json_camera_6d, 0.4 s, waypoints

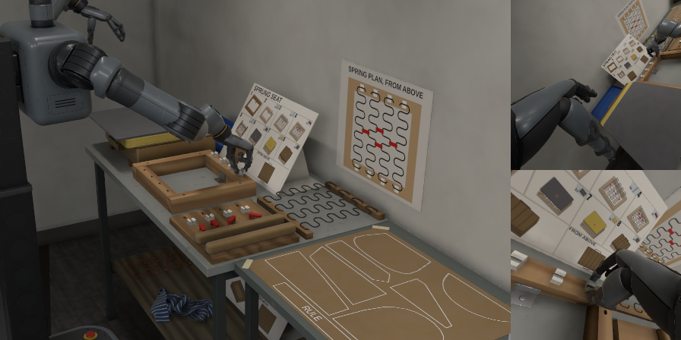R -46 -4 2399, 5 93 35, 97 -13 22, 6, tips 17 31 123, 25 62 124, 6 45 64, -14 42 57. L -545 -473 2646, 16 90 40, -98 18 0, 96, tips 17 13 122, 29 -106 123, 6 -107 125, -18 -107 121. Base. Camera 960, 1 -93 -38
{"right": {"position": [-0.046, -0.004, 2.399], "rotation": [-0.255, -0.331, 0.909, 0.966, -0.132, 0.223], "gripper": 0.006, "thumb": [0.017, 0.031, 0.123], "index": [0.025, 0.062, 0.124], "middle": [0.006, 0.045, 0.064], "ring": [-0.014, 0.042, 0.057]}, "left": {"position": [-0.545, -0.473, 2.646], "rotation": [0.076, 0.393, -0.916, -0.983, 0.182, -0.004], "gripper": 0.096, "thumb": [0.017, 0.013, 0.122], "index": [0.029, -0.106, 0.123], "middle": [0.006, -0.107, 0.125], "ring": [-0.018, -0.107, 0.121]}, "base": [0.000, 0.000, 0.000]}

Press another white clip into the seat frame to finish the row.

{"right": {"position": [-0.046, 0.010, 2.408], "rotation": [-0.145, -0.347, 0.927, 0.988, -0.091, 0.121], "gripper": 0.000, "thumb": [0.023, 0.059, 0.112], "index": [0.023, 0.036, 0.112], "middle": [0.006, 0.045, 0.064], "ring": [-0.013, 0.042, 0.057]}, "left": {"position": [-0.545, -0.473, 2.646], "rotation": [0.077, 0.393, -0.916, -0.983, 0.182, -0.004], "gripper": 0.096, "thumb": [0.017, 0.013, 0.122], "index": [0.029, -0.106, 0.123], "middle": [0.006, -0.107, 0.125], "ring": [-0.018, -0.107, 0.121]}, "base": [0.000, 0.000, 0.000]}
